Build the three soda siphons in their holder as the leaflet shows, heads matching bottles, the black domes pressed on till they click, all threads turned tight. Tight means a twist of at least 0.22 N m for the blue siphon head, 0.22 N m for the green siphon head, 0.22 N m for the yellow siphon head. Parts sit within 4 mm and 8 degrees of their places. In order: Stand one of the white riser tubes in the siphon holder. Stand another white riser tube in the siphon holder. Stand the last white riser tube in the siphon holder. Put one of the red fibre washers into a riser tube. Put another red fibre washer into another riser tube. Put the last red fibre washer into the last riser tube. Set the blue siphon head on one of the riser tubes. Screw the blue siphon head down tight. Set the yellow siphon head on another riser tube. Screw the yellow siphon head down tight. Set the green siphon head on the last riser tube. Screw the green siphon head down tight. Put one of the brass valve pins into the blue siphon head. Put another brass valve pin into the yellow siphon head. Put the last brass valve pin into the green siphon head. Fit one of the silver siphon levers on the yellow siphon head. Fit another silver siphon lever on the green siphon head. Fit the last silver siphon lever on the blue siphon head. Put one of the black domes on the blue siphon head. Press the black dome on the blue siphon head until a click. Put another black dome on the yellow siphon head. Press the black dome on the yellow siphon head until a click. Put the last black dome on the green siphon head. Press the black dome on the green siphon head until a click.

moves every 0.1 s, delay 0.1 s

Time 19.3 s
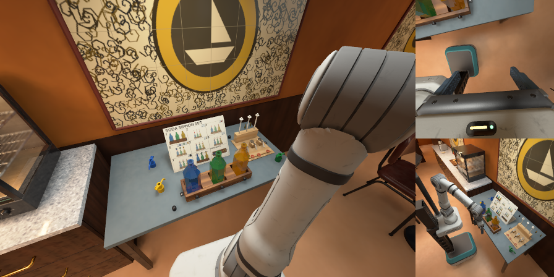C541 R598616355499600500596501528110e543521290

hold
B500500497
B500500490
B499500478
B499500463
R501500499 B498500449
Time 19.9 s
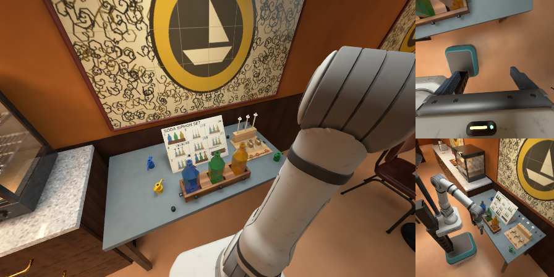C541 R598616355499600500596501528110e542521290

B498500436
R501500499 B498500424
B498499414
R501500500 B498500404
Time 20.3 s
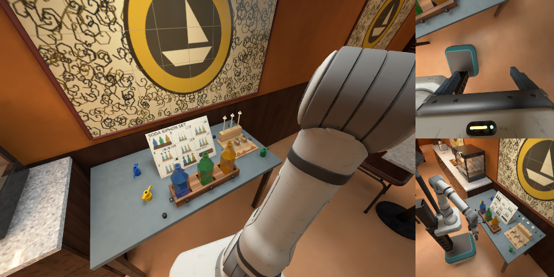C541 R598616355499600500596501528110e542521290

B498499395
B498499388
R501501500500501500500 B498499383
B497500380
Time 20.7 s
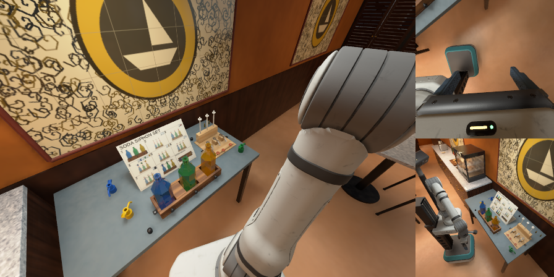C541 R598616354499600500596501528110e542521290

B498498379
B499498381
B496501388
B497499395
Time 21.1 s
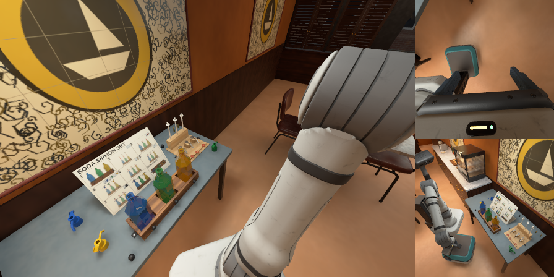C541 R598617354499600499596501527110e541521289

B499496405
B498499417
R497499499 B496501429
B498497441
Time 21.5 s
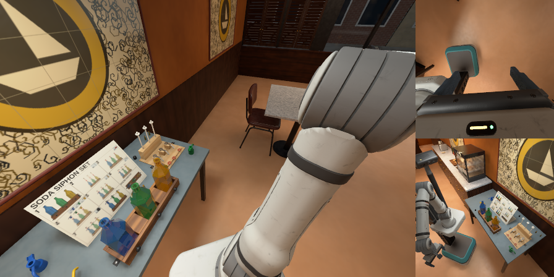C541 R598617354499600500596501527110e542521290

B498498451
B497499463
R497497497 B499498475
R499500502500499500500 B502497485
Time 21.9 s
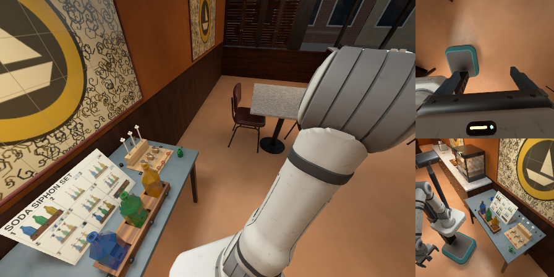C541 R598616355499600500596501527110e543521290

B508498491
B516498495
B524498499
B530499505
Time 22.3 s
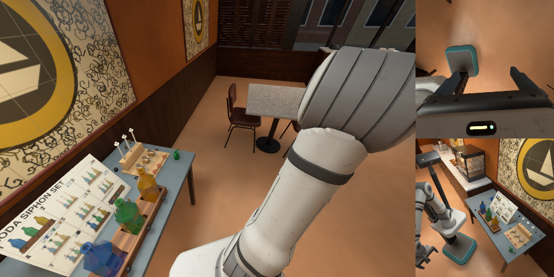C541 R598616355499600500596501528110e543521289

B536500510
B542500511
B546501511
B550501511
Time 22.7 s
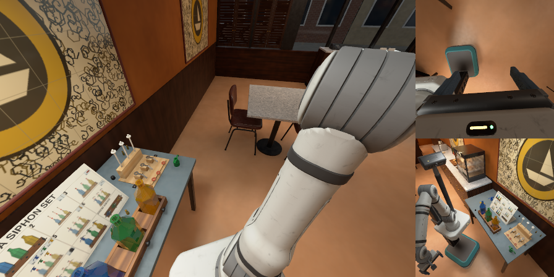C541 R598616355499600500596501528110e543521287

B553502511
B554502512
B554503512
B554503512
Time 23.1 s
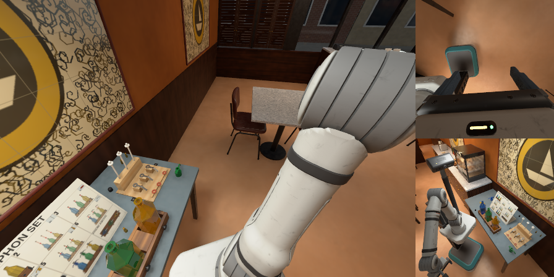C541 R598616355499600500596501528110e543521287

B553503510
B551504508
B547504507
B542504503
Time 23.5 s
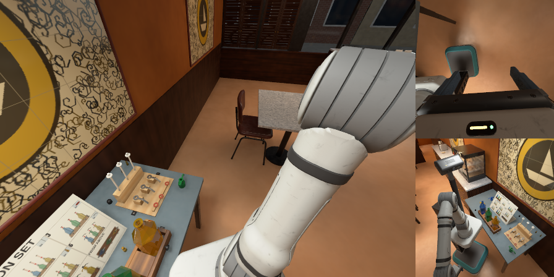C541 R598616355499600500596501528110e543521287

B537504500
B531504497
B524504495
B517504493
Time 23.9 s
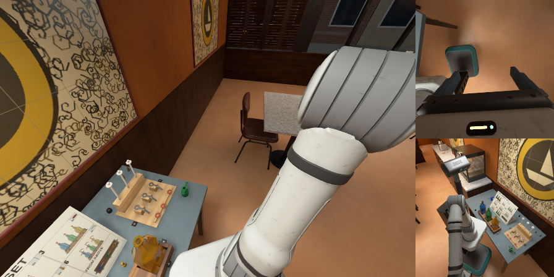C541 R598616355499600499596501528110e543521288

B510504493
B504504495
B501504502
B500504514
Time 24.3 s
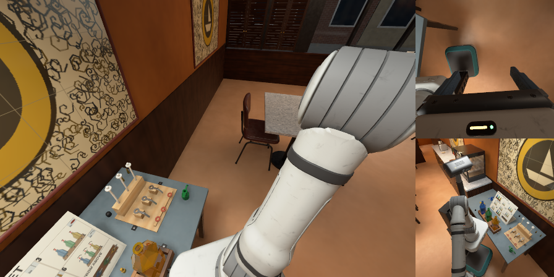C541 R598616355499600500596501528110e543521289

B501504529
R498500501 B502504548
B503504563
B503504576
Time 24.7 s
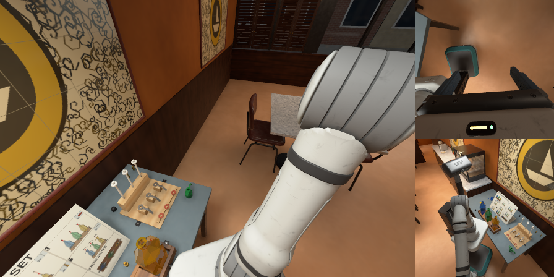C541 R597616355499600500596501528110e543521289

R500500500 B503504585
B504505595
R499500501 B504505604
B504504609
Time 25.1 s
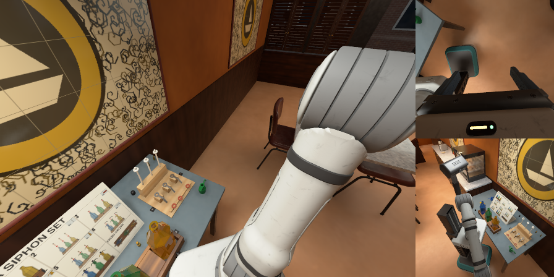C541 R597616355499600500596501528110e543521289

R500500500500499500500 B503504611
B504506612
B503505610
B501504608
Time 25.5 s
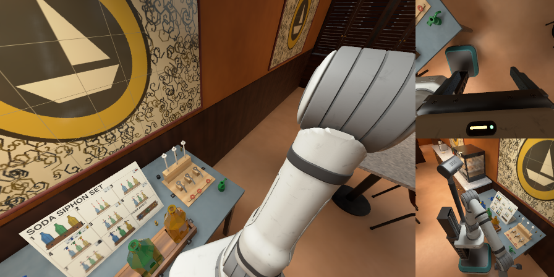C541 R597616355499600500596501529110e544521289

B502507603
B502509594
B498505585
B498508576
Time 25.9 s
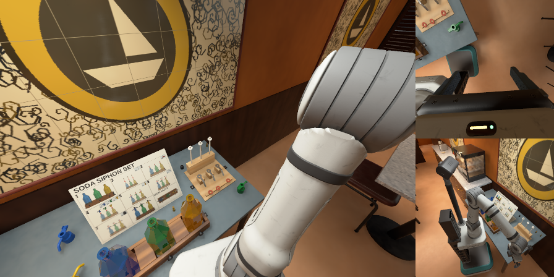C541 R598616355500600499596501529110e544521288

B500511560
R495500502 B498509548
R505501498500501500500 B498509538
R504500498 B498511524
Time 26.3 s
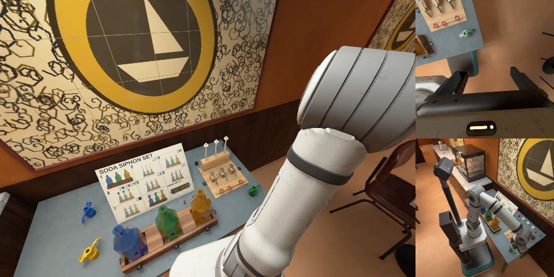C541 R597616355499600500596501529110e542521289

hold
R501500499
hold
hold
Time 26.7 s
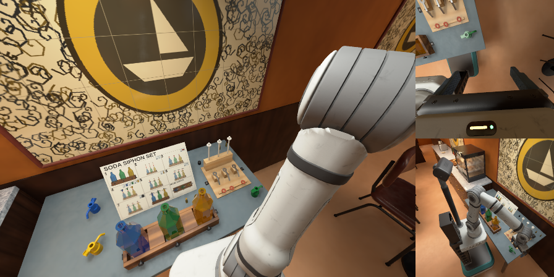C541 R597616355499600500596501528110e542521290

hold
hold
hold
hold
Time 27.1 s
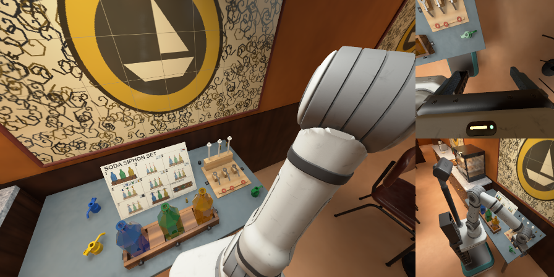C541 R598616355499600500596501528110e542521290

hold
hold
R499494500 B500500500
R498490502500500500460
R494492508500500500460
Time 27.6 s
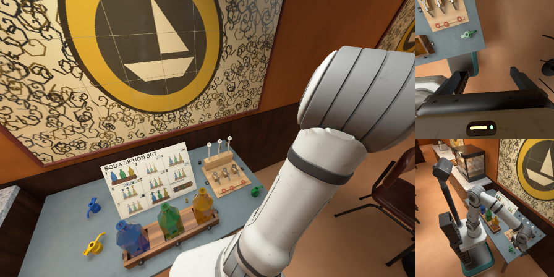C541 R597616355499600500596501528110e542521289

R489499513500499500460
R481505522500498500460
R474510531500498500460
R469513538500498500460
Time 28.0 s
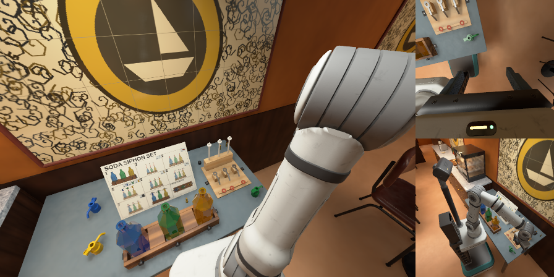C541 R593615360499600499596501529088e542521291

R466514540501498500460
R465514542501497500464
R464514542
R464515543500498501500
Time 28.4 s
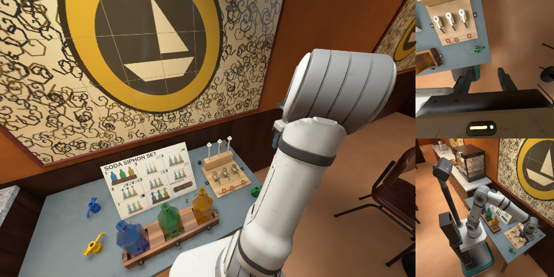C541 R579620377500600499595500532052e541524300

R464515542501497501500
R465514542501497500500
R465513542501497500500
R464514543
